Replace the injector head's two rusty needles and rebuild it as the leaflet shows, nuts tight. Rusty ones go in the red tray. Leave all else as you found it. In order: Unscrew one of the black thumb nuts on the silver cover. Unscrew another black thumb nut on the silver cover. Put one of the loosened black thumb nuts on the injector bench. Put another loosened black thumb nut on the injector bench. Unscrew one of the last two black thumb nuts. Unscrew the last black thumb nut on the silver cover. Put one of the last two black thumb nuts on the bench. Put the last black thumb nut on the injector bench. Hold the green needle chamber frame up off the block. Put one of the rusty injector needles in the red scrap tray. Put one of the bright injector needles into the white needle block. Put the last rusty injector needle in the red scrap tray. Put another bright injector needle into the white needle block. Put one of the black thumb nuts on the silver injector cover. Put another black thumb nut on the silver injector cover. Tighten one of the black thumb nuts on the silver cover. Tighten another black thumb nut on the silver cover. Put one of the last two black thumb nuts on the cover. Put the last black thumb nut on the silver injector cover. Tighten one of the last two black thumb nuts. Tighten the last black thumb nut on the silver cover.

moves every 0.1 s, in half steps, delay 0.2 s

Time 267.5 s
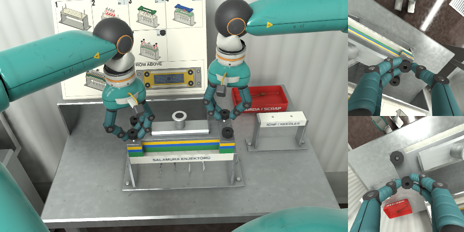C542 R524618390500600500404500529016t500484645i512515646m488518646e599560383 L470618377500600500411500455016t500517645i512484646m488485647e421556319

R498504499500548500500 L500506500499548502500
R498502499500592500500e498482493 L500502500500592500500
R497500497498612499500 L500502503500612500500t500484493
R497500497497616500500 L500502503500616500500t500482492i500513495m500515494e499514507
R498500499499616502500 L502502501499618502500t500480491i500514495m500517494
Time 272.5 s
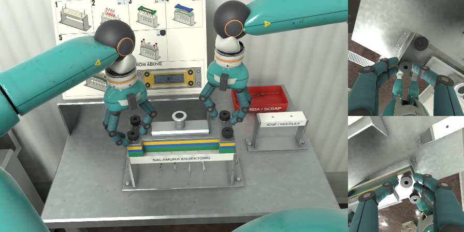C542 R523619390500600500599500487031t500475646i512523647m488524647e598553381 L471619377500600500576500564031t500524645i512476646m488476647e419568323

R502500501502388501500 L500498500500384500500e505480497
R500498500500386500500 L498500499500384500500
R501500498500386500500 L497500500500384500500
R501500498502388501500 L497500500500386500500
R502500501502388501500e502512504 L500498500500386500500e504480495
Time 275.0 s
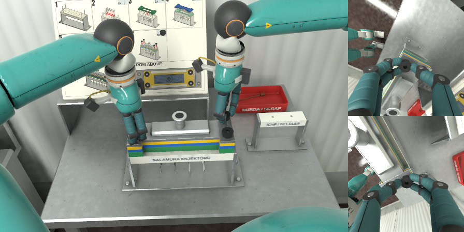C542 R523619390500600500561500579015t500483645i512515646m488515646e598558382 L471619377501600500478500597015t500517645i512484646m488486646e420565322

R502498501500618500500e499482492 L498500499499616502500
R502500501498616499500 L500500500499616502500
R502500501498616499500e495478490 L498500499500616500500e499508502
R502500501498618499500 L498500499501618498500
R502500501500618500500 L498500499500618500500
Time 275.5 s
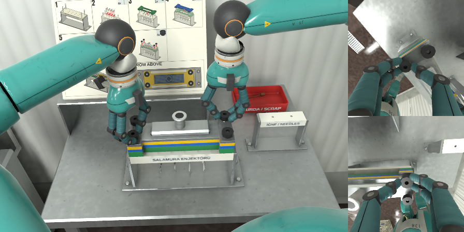C542 R523619390500600500598500480015t500483645i512515646m488515646e597552380 L471620377500600499577500564015t500517645i512484646m488486646e419569323

R502500501500618500500e496480489 L500500500500618500500
R503498500498616499500 L500500500500618500500
R501498498498616499500 L498498499500616500500e497510500
R501500498500616500500 L500500500500616500500
R501500498500618500500e495474485 L500500500501618498500
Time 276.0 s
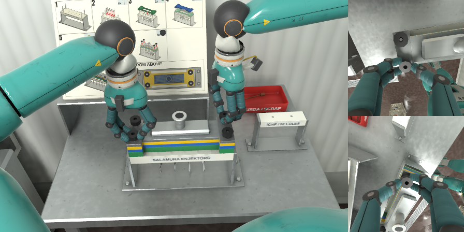C542 R523619391500600500526500403015t500483645i512515646m488515646e596547377 L471620377500600500591500459015t500517645i512484646m488486646e419573324

R501498498498618499500 L500500500501618498500
R500500497498616499500 L500500500500616500500e500508503
R500500497500616500500 L500500500500616500500
R500498497499616502500e491472482 L500500500500616500500
R500500497499614502500t500518492i500488495m500487495 L500500500500616500500t500483493i500512496m500514495
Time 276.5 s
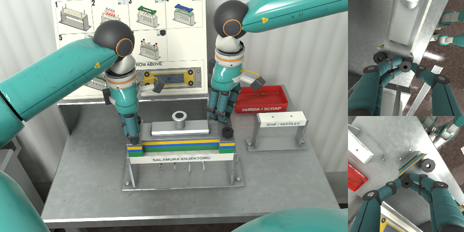C542 R524619391500600500425501434015t500483645i512515646m488515646e594541374 L470620377500600500504500400015t500517645i512484646m488486646e418576325

R498500496500576500500t500508497i500495498m500494498 L500500500500578500500t500493497i500505498m500506498
R498498499500532500500t500499500i500501500m500501500 L500500500500532500500t500501500i500499500m500499500
Rt500498500i500502500m500502500 Lt500502500i500498500m500498500
R498500499t500497500i500503500m500503500 Lt500503500i500497500m500497500
Rt500497500i500504500m500504500 Lt500504500i500496500m500496500
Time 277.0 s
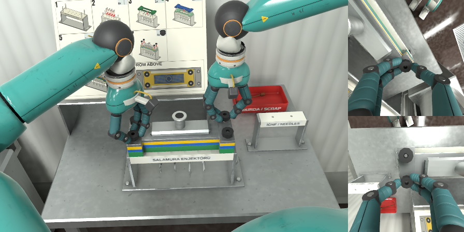C542 R524619391500600500400500498018t500481645i512516646m488517647e593537371 L470620377500600500439500421018t500519645i512483646m488485647e418577325

Rt500495500i500505500m500506500 Lt500505500i500495500m500493500
Lt500503500m500493499
R500500500500496500500t500498500i500503500 L500500500500498500500m500496500
R500500500500460500500m500501500 L500500500500460500500
R502500501500414500500 L501500498500412500500
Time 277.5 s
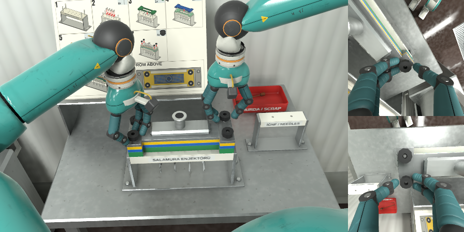C542 R524619390500600500400500497030t500475645i512522646m488523647e593537371 L470620377500600500439500421030t500524645i512477646m488477646e418577325

R502500501500390500500 L501500498500388500500e501486498
R500500503500384500500e508522515 L502498501500384500500
R499500502502382501500 L500498500500384500500
R499498502502384501500 L500500500500384500500
R500502500500382500500e505522512 L500502500500382500500
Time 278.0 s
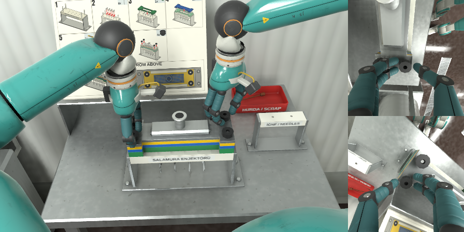C542 R524619391500600500438500421031t500475645i512523646m488523647e595543375 L471619377500600500522500402030t500524645i512477646m488477647e418574324

R500500500502382501500 L502498501500382500500
R498500499502382501500 L502500501500384500500e500484494
R498500499503384500500 L502500501500384500500
R500500500501382498500 L499500502500382500500
R500500500500384500500e503516508 L499500502500384500500
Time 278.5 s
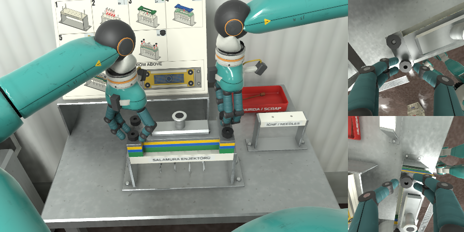C542 R523619391500600500544500410031t500475645i512523646m488523647e597549379 L471620377500600500597500477030t500524645i512477646m488477647e419571324

R500500500500384500500 L499500502500384500500
R498500499502384501500 L500498500502384501500
R500502497500382500500e503518508 L500500500502382501500e501482496
R501500498500382500500 L500500500500382500500
R501500498500382500500 L497500500500384500500
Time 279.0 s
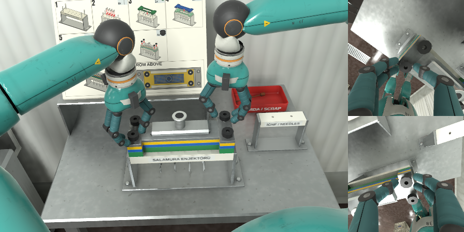C542 R523619390500600500600500499031t500475645i512523646m488523647e598554381 L470619377500600500564500577030t500524645i512477646m488477647e419568323

R500500500502382501500e503514505 L499500502500382500500
R500500500502384501500 L500500500500382500500
R501500498500384500500 L498500499500384500500e504482495
R501500498500384500500e503516505 L498500499500384500500
R502500501500382500500 L498498499500382500500
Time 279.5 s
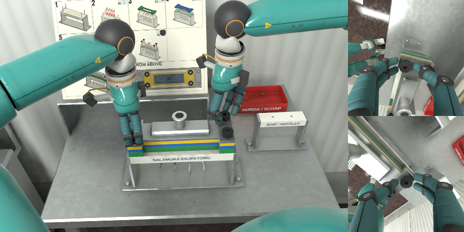C542 R524619390500600501544500590031t500475645i512523646m488523647e599559383 L470620377500600500459500591030t500524645i512477646m488477647e420564322

R502498501500382500500e500514506 L500498500500382500500
R502502501500384500500t500503500i500498500m500497500 L500502500500384500500t500499500i500502500m500502500
R500500500502382501500t500505500i500496500m500495500e499512504 L501500498500384500500t500496500i500504500m500505500
R500502500500386500500t500505500m500495500 L500502497500386500500
R500500500500422500500t500505500i500496500m500495500 L498498499500422500500i500504500m500505500
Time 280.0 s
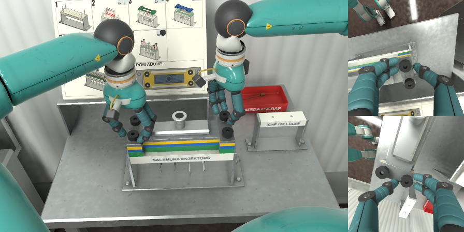C542 R524619390500600500439500579028t500477645i512522646m488522647e599564385 L470620377500600500400500504029t500524645i512477646m488477647e421559321

R502502501500468500500t500505500i500496500m500495500 L500500500500468500500t500497500i500504500m500505500
Rt500500499i500496501m500498500 Lt500497501i500504501m500505500
R500500500500504500500t500503499i500499500m500498499 L500500500500506500500t500501501i500504501m500500499
R500500500500542500500t500511496i500493497m500492497 L500500500500544500500t500495498i500503499m500505498
R500500500500588500500t500519493i500488495m500486495e500484494 L499502502500588500500t500487494i500509496m500511496
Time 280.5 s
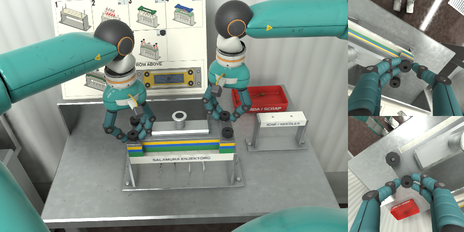C542 R524619390500600500410500543021t500480646i512518647m488518647e599565385 L470619377500600500409500459020t500520646i512482647m488483647e421558320

R498500499498612499500t500522490i500485494m500483493 L499502502500610500500t500483493i500512495m500513496e496512502
R498500499498618499500 L500500500500616500500t500486494m500510496
R497500500500618500500i500485494m500483493 L500500500500616500500t500485494i500512495m500512496
R499498502500618500500e499478492 L500500500500618500500t500483493i500514494m500514495
R499498502500618500500 L500500500500618500500t500482492
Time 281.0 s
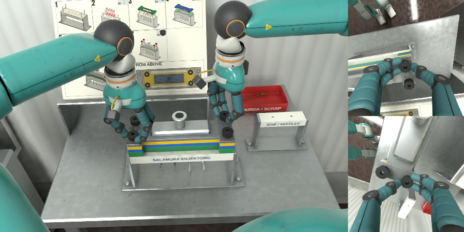C542 R524620390500600500476500597017t500483645i512517646m488517646e599562384 L470620377500600500410500543016t500517644i512484646m488485646e420562321

R499498502500616500500 L500500500500616500500
R500498503500616500500 L500500500500618500500e497512503
R500498503500618500500 L501498498500618500500
R502498501500618500500e497480492 L501500498502616501500
R502498501498618499500 L501500498502618501500
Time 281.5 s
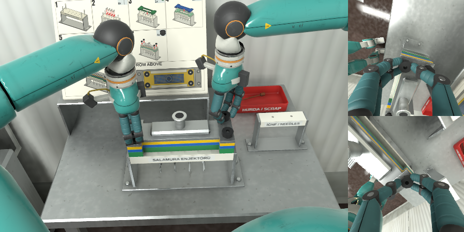C542 R523619390500600500576500565017t500483645i512517646m488516646e598557382 L470620377501600500499500600016t500517644i512484646m488485646e419566322

R502500501498618499500 L501500498500618500500
R502500501498616499500e498480490 L500500500499618502500
R503498500500616500500 L500500497500618500500e500506503
R503498500500618500500 L500498497500618500500
R503500500498618499500 L498500499500616500500
